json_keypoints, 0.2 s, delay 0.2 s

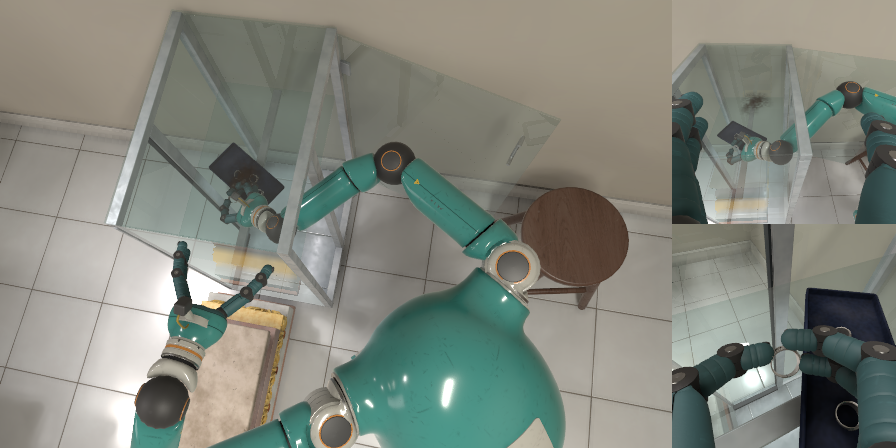R 700 175 47, 83 28 -49, 36 -93 7, 12, tips 0 -16 130, 12 6 130, -12 18 131. L 407 218 469, 63 -70 -32, -75 -66 -2, 126, tips 0 75 145, 12 -74 147, -12 -74 147. Camera 118 99 1292, 27 -8 -96, -56 -82 -9
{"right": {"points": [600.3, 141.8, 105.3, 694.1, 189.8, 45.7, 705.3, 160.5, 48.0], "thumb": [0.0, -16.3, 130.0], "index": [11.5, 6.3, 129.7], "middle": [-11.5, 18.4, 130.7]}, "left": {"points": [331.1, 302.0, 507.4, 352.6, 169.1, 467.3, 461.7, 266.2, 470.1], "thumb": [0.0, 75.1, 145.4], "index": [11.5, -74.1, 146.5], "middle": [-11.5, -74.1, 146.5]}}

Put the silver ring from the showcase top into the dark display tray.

{"right": {"points": [634.5, 163.5, 107.3, 738.3, 188.6, 51.8, 741.6, 168.8, 52.5], "thumb": [0.0, -13.6, 128.5], "index": [11.5, 6.4, 129.7], "middle": [-11.5, 14.1, 129.0]}, "left": {"points": [331.2, 302.2, 507.0, 352.6, 169.2, 467.0, 461.8, 266.3, 469.7]}}
